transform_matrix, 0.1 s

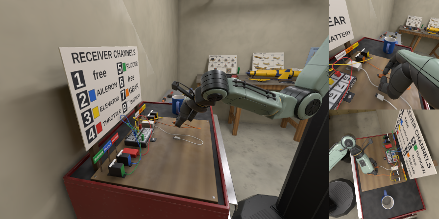R 635 -240 46, 37 -27 -89, -59 -81 0, 0, tips 22 41 129, 25 68 131, 8 53 80, -13 50 71. Camera 888 269 345, -33 -86 -38, -93 37 -2
matrix: 0.718 -0.590 0.368 0.635 -0.526 -0.807 -0.268 -0.240 0.456 -0.001 -0.890 0.046; gripper: 0.000; thumb: 0.022 0.041 0.129; index: 0.025 0.068 0.131; middle: 0.008 0.053 0.080; ring: -0.013 0.050 0.071

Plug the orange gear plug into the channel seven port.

matrix: 0.786 -0.503 0.360 0.638 -0.457 -0.864 -0.209 -0.239 0.417 -0.001 -0.909 0.050; gripper: 0.001; thumb: 0.022 0.044 0.128; index: 0.025 0.064 0.129; middle: 0.008 0.053 0.082; ring: -0.013 0.050 0.072
